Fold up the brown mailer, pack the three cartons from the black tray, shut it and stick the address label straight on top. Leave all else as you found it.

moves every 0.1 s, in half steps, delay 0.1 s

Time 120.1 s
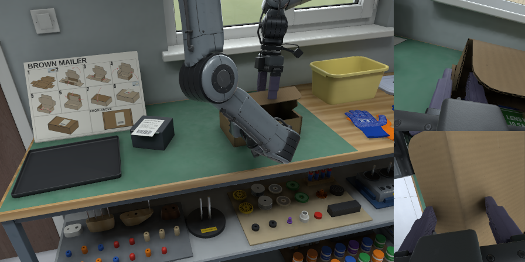C530 R548605489491598481477517596076e624516513 L521617485472505596596497528024e500555399

L483496439485506503500e448476427
L453492439470508505476e396464418
L441486458460512506500e371454432
L444478486451518508500
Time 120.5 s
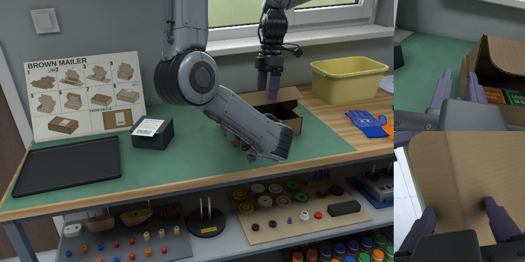C530 R548605489491598481476517596076e624516513 L515615472476520595597503524024e490549384

L445474505446520508500
L451476528443528510500
L462480559436544514500
L474484570442548512500
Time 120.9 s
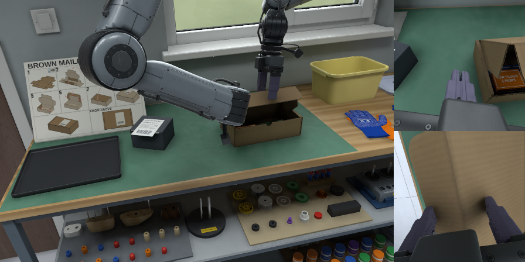C530 R548605489490598481476517596076e624516513 L504611475491558581599516499000e459538381

L491492556459540510500
L505500541471532507500e441478573
L508504540475530505500e453482572
L504504543475530505500e467488566
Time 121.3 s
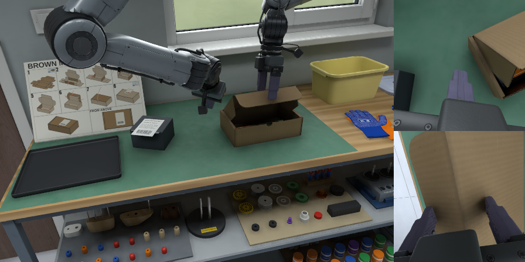C530 R548605489491598481476517596076e624516513 L503609487507580560591519464000e439530397

R500502500502500501497 L506506544476532503500e480498568
R501504498505500503500 L512512549477536501500e491506586
R500506496507500504500 L517516554477538501500e505514602
R501508494508500502500 L519518553478538500500e520522603
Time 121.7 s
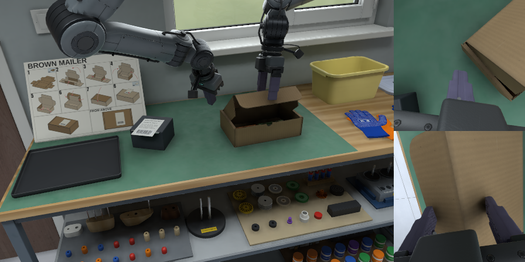C530 R548606489489598483476514596076e625517513 L505611497518589542578514439000e434530413

R501508494508500502496 L519518553476538499500e534528602
R501512494512500502500 L533524562474544498500e556532618
R503516495518500505500 L551534575474552498500e578528639
R504518493521500507494 L564540577475556496500e593510653
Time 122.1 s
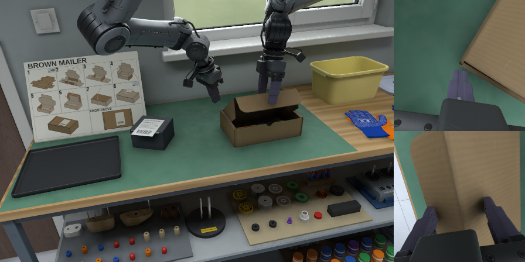C530 R549608488488599492476505597073e625518512 L510617509527594518553501415000e441535436

R503524495534500509500 L583546573490546488500e590504620
R500528496544500512500 L601556569509530482500e585512570
R501520494530500507500 L611558534512514486500
R503506499512500502500 L609548503
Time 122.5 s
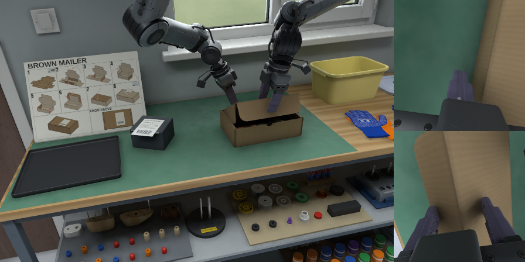C530 R549613486481597517476478595067e628522509 L529628525539592506524496403000e461538462

L573532486
L530520477
L503510481
L500502491500500500500
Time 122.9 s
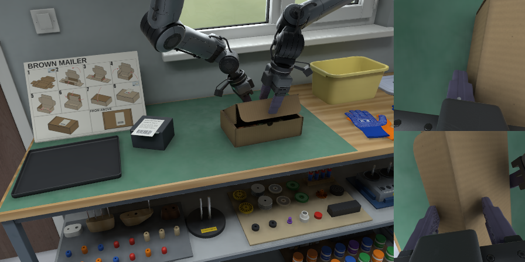C530 R549613487481596520476476594067e628523508 L542634522540591507524497403000e472542463

hold
hold
R499506502515496510494
R497510501531494519486e491466525
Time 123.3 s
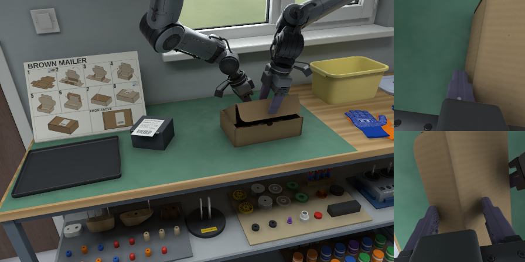C530 R549613487479595522476474594067e628523508 L542634521540591507524497403000e472542462

R501512503535496519500e439444542
R500508509535496519484e400440540
R498506508527496517500e439480513
R499504506519496510500e512532481
